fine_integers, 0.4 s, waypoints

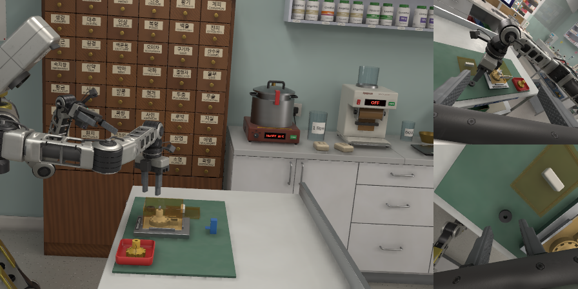R 524 -126 925, 2 0 -100, 60 -80 1, 43. L 388 26 1113, 48 -84 -24, -75 -54 38, 110. Camera 3 -1825 1540, 39 89 -24, 92 -39 7
52373,-12604,92480,29751,9887,372,4280,38830,2644,111327,18790,-6328,11559,11000

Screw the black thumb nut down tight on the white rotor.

52377,-12597,86251,29561,10586,42,4280,38821,2655,111335,18784,-6332,11559,11000
